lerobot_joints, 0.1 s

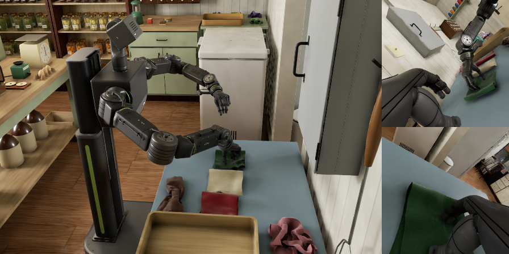R joints 75 44 -93 98 79 -42 -3, 529 -92 774, 0 -1 -100, 53 85 0, 46, tips 13 10 104, 20 68 105, 5 69 105, -8 34 55, -18 33 50. L joints 55 71 -68 114 135 -25 -64, 485 155 887, 25 -52 -82, -36 73 -57, 40, tips 13 -13 105, 20 -65 105, 5 -66 106, -8 -34 56, -18 -33 50. Torso joints 617. Base. Camera 561 -1469 1675, -13 87 -47, 99 13 -3
{"right_j1.pos": 75.1, "right_j2.pos": 43.5, "right_j3.pos": -92.6, "right_j4.pos": 98.1, "right_j5.pos": 78.8, "right_j6.pos": -42.1, "right_j7.pos": -3.0, "right_grip.pos": 57, "right_thumb_x.pos": 12.8, "right_thumb_y.pos": 9.6, "right_thumb_z.pos": 104.0, "right_index_x.pos": 19.7, "right_index_y.pos": 67.8, "right_index_z.pos": 105.1, "right_middle_x.pos": 4.9, "right_middle_y.pos": 68.6, "right_middle_z.pos": 104.9, "right_ring_x.pos": -8.1, "right_ring_y.pos": 33.9, "right_ring_z.pos": 55.4, "right_little_x.pos": -18.0, "right_little_y.pos": 33.0, "right_little_z.pos": 50.3, "left_j1.pos": 55.0, "left_j2.pos": 71.0, "left_j3.pos": -67.8, "left_j4.pos": 113.8, "left_j5.pos": 134.8, "left_j6.pos": -25.0, "left_j7.pos": -63.9, "left_grip.pos": 49, "left_thumb_x.pos": 12.6, "left_thumb_y.pos": -13.1, "left_thumb_z.pos": 104.6, "left_index_x.pos": 19.7, "left_index_y.pos": -65.3, "left_index_z.pos": 105.3, "left_middle_x.pos": 5.1, "left_middle_y.pos": -65.7, "left_middle_z.pos": 105.5, "left_ring_x.pos": -8.1, "left_ring_y.pos": -33.6, "left_ring_z.pos": 55.6, "left_little_x.pos": -18.0, "left_little_y.pos": -33.0, "left_little_z.pos": 50.2, "t1.pos": 616.9, "forward.pos": 0.0, "left.pos": 0.0, "turn_left.pos": 0.0}

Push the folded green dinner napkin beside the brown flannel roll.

{"right_j1.pos": 75.2, "right_j2.pos": 43.6, "right_j3.pos": -92.5, "right_j4.pos": 98.0, "right_j5.pos": 79.1, "right_j6.pos": -42.3, "right_j7.pos": -3.3, "right_grip.pos": 58, "right_thumb_x.pos": 13.0, "right_thumb_y.pos": 9.8, "right_thumb_z.pos": 104.1, "right_index_x.pos": 19.7, "right_index_y.pos": 68.9, "right_index_z.pos": 105.1, "right_middle_x.pos": 5.0, "right_middle_y.pos": 68.9, "right_middle_z.pos": 105.1, "right_ring_x.pos": -8.2, "right_ring_y.pos": 34.0, "right_ring_z.pos": 55.1, "right_little_x.pos": -17.6, "right_little_y.pos": 32.5, "right_little_z.pos": 49.5, "left_j1.pos": 55.1, "left_j2.pos": 70.9, "left_j3.pos": -67.9, "left_j4.pos": 113.6, "left_j5.pos": 134.8, "left_j6.pos": -25.1, "left_j7.pos": -63.9, "left_grip.pos": 49, "left_thumb_x.pos": 12.8, "left_thumb_y.pos": -12.7, "left_thumb_z.pos": 104.6, "left_index_x.pos": 19.7, "left_index_y.pos": -65.2, "left_index_z.pos": 105.3, "left_middle_x.pos": 5.1, "left_middle_y.pos": -65.9, "left_middle_z.pos": 105.6, "left_ring_x.pos": -8.1, "left_ring_y.pos": -33.6, "left_ring_z.pos": 55.6, "left_little_x.pos": -17.0, "left_little_y.pos": -32.9, "left_little_z.pos": 50.1, "t1.pos": 616.5, "forward.pos": 0.1, "left.pos": 0.0, "turn_left.pos": 0.0}
